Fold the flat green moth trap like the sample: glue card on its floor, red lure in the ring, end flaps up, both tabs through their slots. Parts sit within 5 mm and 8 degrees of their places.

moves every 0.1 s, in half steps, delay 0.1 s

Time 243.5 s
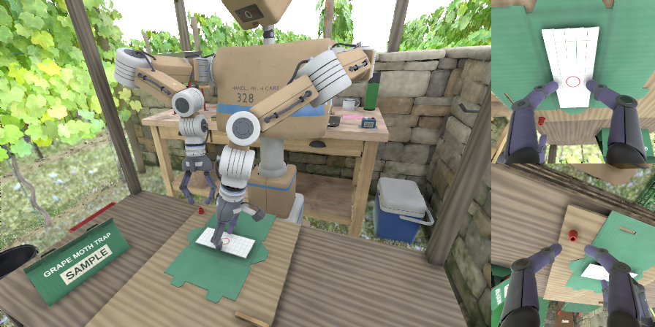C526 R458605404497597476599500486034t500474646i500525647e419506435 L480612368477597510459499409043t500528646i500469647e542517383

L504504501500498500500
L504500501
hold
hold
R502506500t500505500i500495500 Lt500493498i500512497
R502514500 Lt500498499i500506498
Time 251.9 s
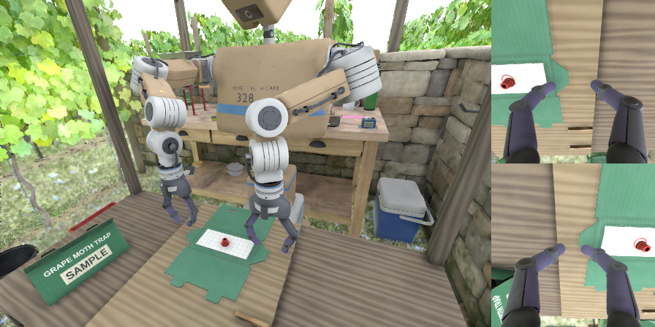C526 R450606381501600500591500459024t500480646i500520646e433512428 L509606355500600500591500459053t500535646i500465646e555515376

hold
hold
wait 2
R503496503
L503498503
hold
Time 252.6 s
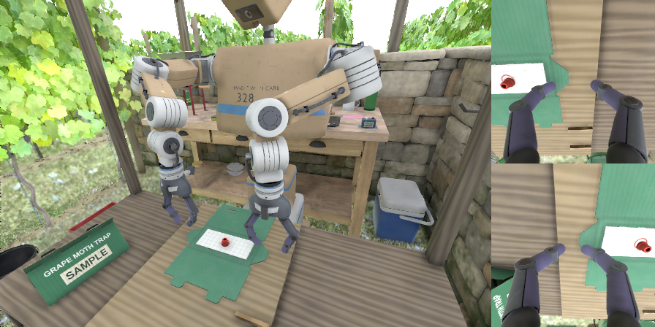C526 R450606381500600500591500459024t500480646i500520646e433512428 L509606355500600500591500460053t500535646i500465646e555515376

hold
hold
R517490496496492499500t500498500i500502500
R536486487492482498500
R554488479488474499500t500498500
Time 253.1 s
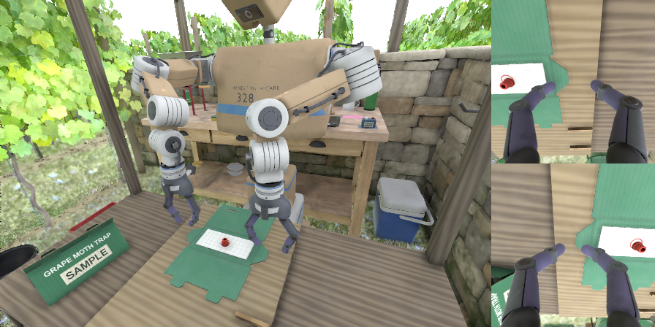C526 R452605380500600498593499463025t500479646i500521647e433512428 L510606355500600500591500459053t500535646i500465646e555515376

R563492473485468501500
R572496469483462502500
R575498465481460504500
R575498467481460504500
R570498470481464504500
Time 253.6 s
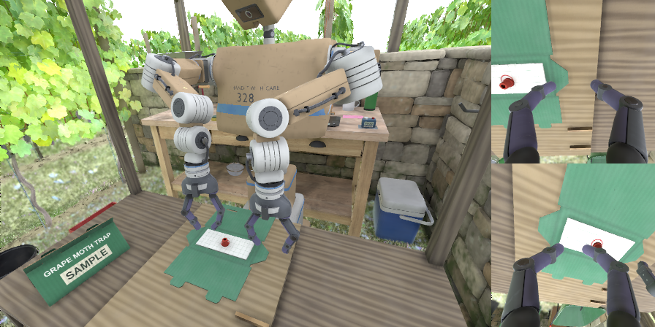C526 R470604372501599485600498493028t500478646i500522647e442511425 L510606355500600500591500460053t500535646i500465646e555515376

R556504478485472503500
R540510484489480502500e532508495
R520520492494488501500
R506526499
R500524502
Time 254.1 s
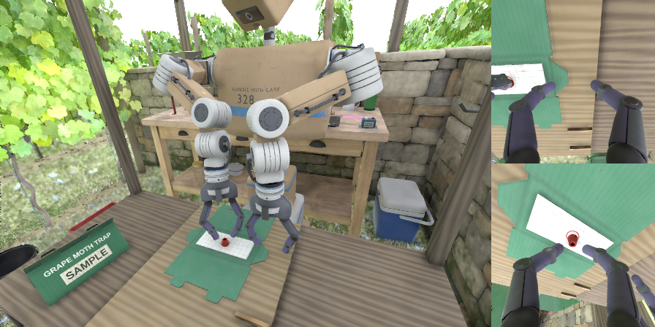C526 R481608367503597476599500513028t500478646i500522647e450513424 L510606355500600500591500459053t500535646i500465646e555516376

R499520504
hold
hold
R499498504
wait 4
R497498503
hold
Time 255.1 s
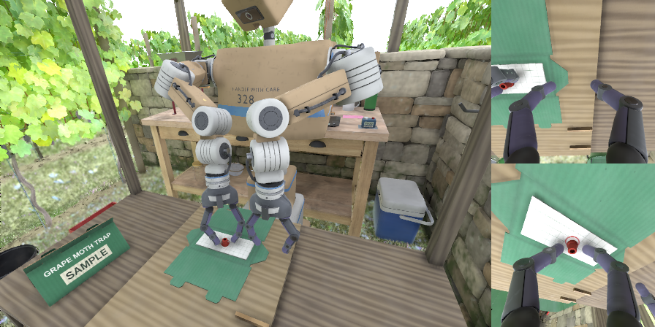C526 R481611367503597476599500513028t500478646i500522647e451516424 L510606355500600500591500459053t500535646i500465646e555516376

hold
R501496504
hold
Rt500505500i500495500
hold
Rt500505500i500495500
Rt500505500i500495500
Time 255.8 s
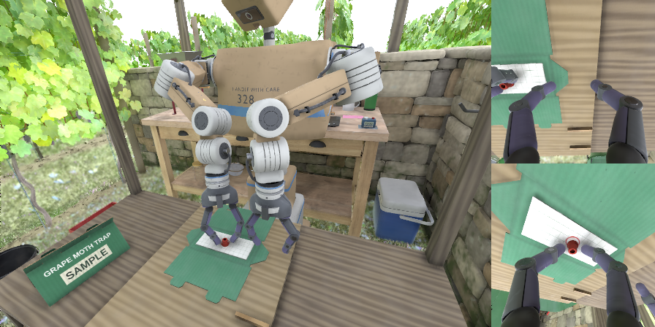C526 R480611367503597476599500512021t500481646i500519647e451516424 L510606355500600500591500459053t500535646i500465646e555516376

Rt500505500i500495500
Rt500505500i500495500
Rt500505500i500495500
Rt500502499i500496498
Rt500505497i500491496
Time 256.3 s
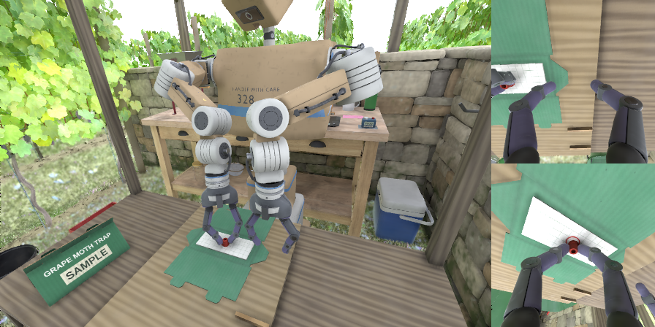C526 R480611367503597476599500513011t500487647i500514647e451516424 L510606355500600500591500459053t500535646i500465646e555516376

Rt500508496i500487494
hold
Rt500509497
hold
Rt500508497
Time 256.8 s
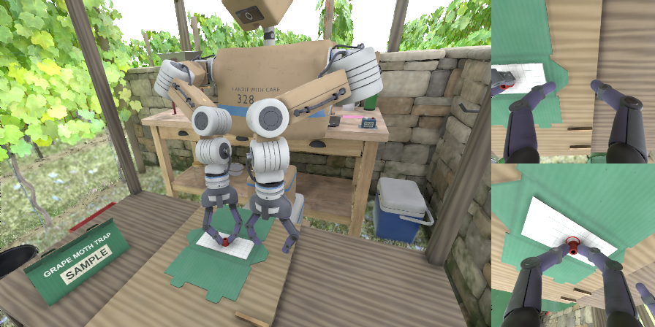C526 R480611367503597476599500513009t500487646i500513646e451516424 L510606355500600500591500459053t500535646i500465646e555516376

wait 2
R499496504
R499492504
R499492506
R498494510
R498498510
R498502508
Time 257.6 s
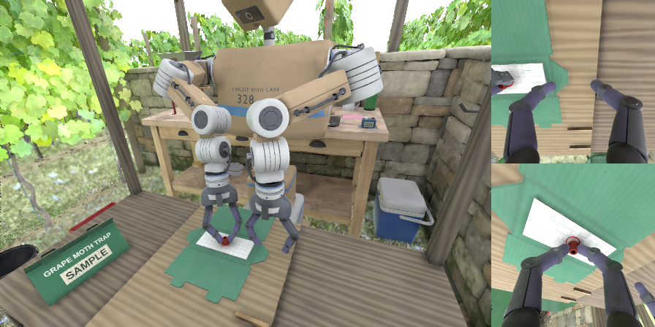C526 R480611368503597476599500512009t500487646i500513646e450515424 L510606355500600500591500459053t500535646i500465646e555516376

hold
R501500504
hold
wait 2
Rt500504498i500494498
R499494504t500501500i500499500
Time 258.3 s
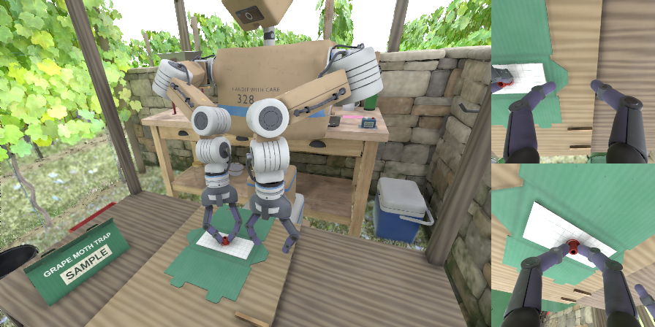C526 R480611368503597476599500512009t500487646i500513646e449516424 L510606355500600500591500459053t500535646i500465646e555516376

R499488504t500498500i500502500
R500482502t500496500i500504500
R500474502t500493500i500506500
R497466503500502500500t500494500
R483464511504508499500i500503500
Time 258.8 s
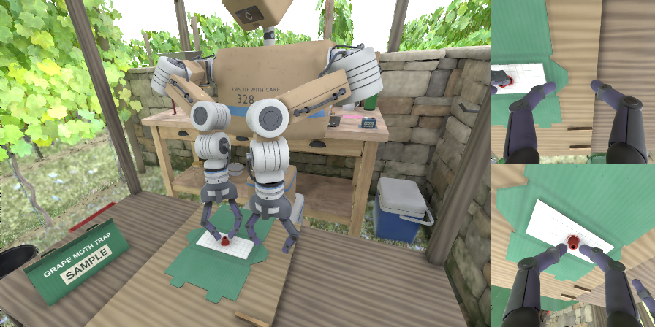C526 R480608368503597476599500512020t500482646i500518647e449514424 L510606355500600500591500459053t500535646i500465646e555516376

R467468517509516498500t500499500
R452480524513526497500
R436490531515534495500
R427496535517538496500
R424498536519538496500
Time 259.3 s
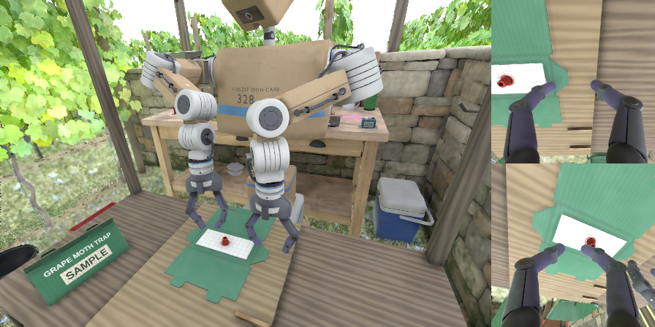C526 R469603373502599485600497492024t500479646i500520647e442510425 L510606355500600500591500459053t500535646i500465646e555516376

R427498535519538498500e472500506
R431500532516536500500
R447510527512530501500
R462520522510522502500
R479512512
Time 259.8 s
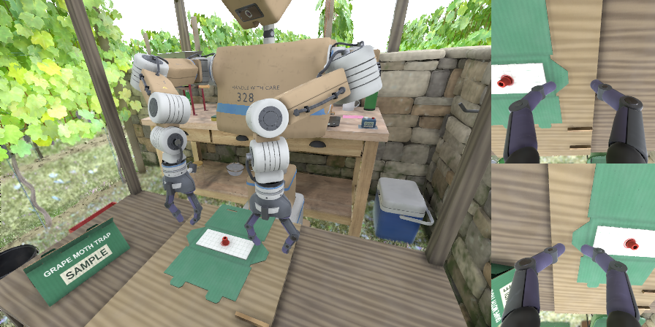C526 R452605381501600498592499462024t500479646i500520647e433510428 L510606355500600500591500460053t500535646i500465646e555515376

hold
R501498504500500500500
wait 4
R503498503
hold
hold
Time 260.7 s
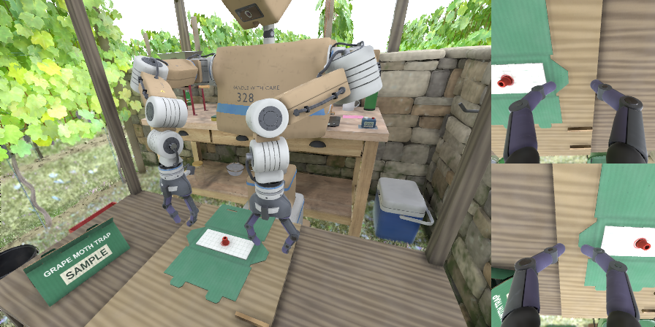C526 R450606381500600500591500459024t500479646i500520647e433512428 L510606355500600500591500460053t500535646i500465646e555515376

hold
Lt500496502i500501501
Lt500478504i500507505
Lt500456501i500513508
Lt500440490i500521508
Lt500445481i500519504
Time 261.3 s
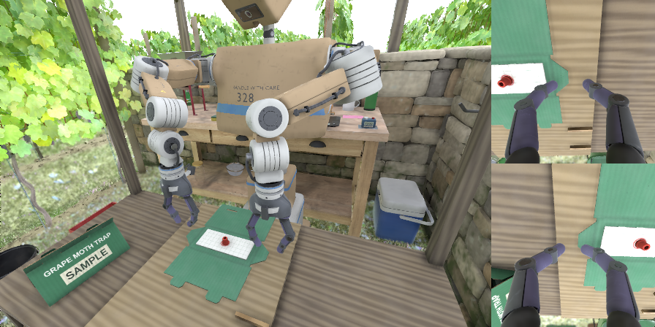C526 R450606381500600500591500459024t500479646i500520647e433512428 L510606355500600500591500459030t500515650i500469651e555515376

Li500513501
Lt500477484i500512499
Lt500489492i500508500
Lt500494494i500522492
Lt500509499i500529475
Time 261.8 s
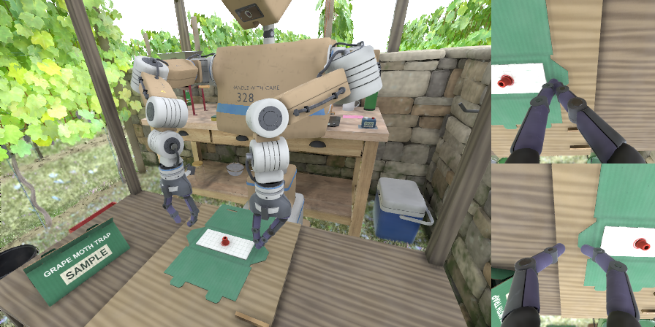C526 R450606381500600500591500459024t500479646i500520647e433512428 L510606355500600500591500459000t500477643i500467657e555515376

Lt500520502i500522459
Lt500519501i500515459
Lt500518504i500512468
Lt500508501i500503481
Lt500504501
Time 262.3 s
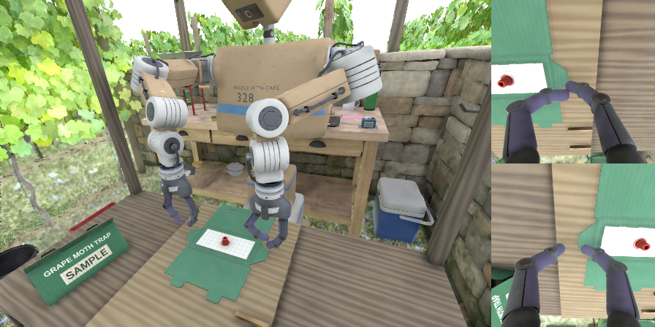C526 R450606381500600500591500459024t500479646i500520647e433512428 L510606355500600500591500459000t500498644i500488617e555515376

Lt500501501
Rt500503501i500500501 Li500500498
Rt500516501i500497504 Li500501499
Rt500537497i500493507 Lt500499500i500501499
Rt500552487i500493508
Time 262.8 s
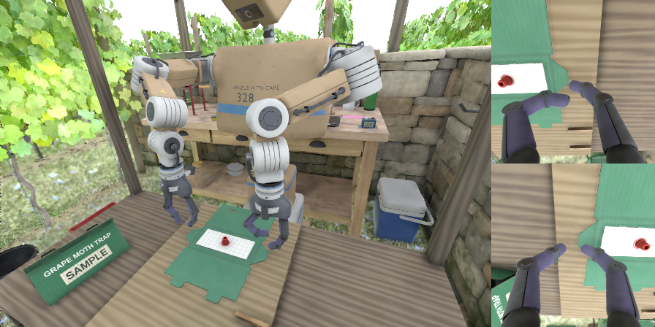C526 R450606381500600500591500459020t500484647i500520648e433512428 L510606355500600500591500460000t500501646i500487609e555515376

Rt500546482i500492504 Lt500499501i500501499
Rt500529485i500491501
Rt500519487i500487499
Rt500509493i500491500
Rt500504495i500477491
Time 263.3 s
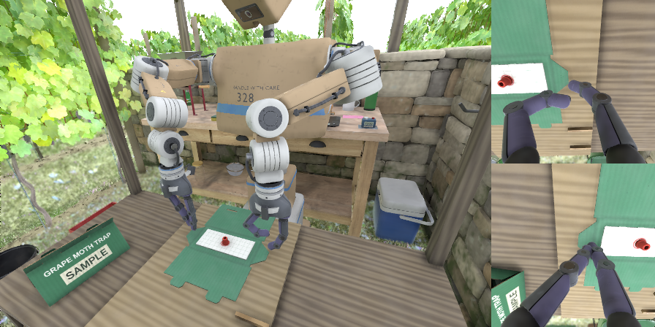C526 R450606381500600500591500459000t500523643i500532657e433512428 L510606355500600500591500459000t500500647i500489608e555515376

Rt500490501i500476475
Rt500481501i500478458
Rt500482502i500487457
Rt500484503i500484465
Rt500492500i500500487
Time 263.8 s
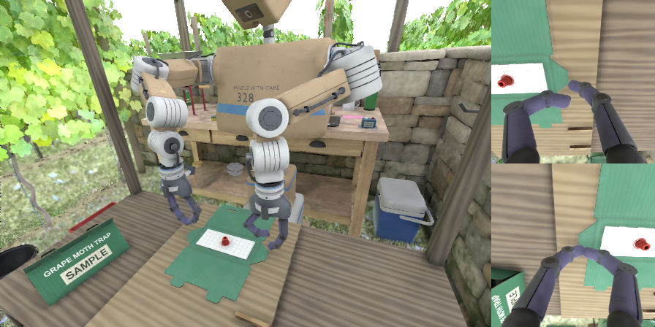C526 R450606381500600500591500459000t500505645i500514627e433512428 L510606355500600500591500459000t500500647i500489608e555515376

Rt500496500i500502497
Rt500498501i500502497
R503508503502500509500i500500496 L501508504493500492500
R508530502505500524500 L496530507486500480500
R510538500504500528500t500501500i500499499 L492540508484500480500
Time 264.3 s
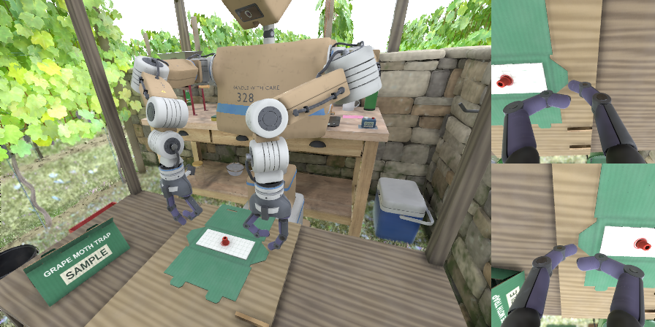C526 R450607381498600500591502459000t500498645i500513610e434512427 L510607355502600499591498460000t500500647i500489608e553516377

R509530498502500517500 L492528508488500487500
R506514499 L494514507
R508504500t500501501i500499500 L494504507
R511498498 L492500508
R513498499 L492500510
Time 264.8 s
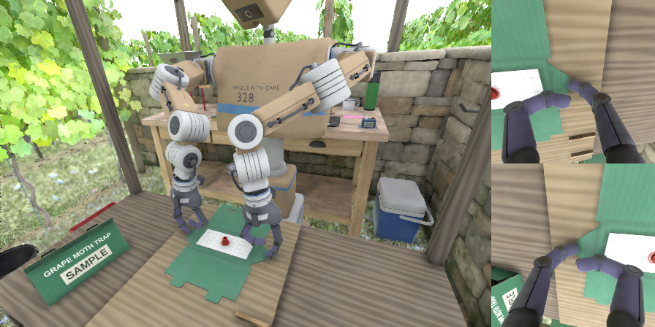C526 R452613380486599503590514459000t500499646i500512609e447518424 L508613355512599491591485460000t500500647i500489608e542521384

R510498500 L492500508t500499499
L496500507
R505498503t500504499 L499498506t500496498
R505496503t500504498 L499496506t500494498
R503494503t500505498 L499494506
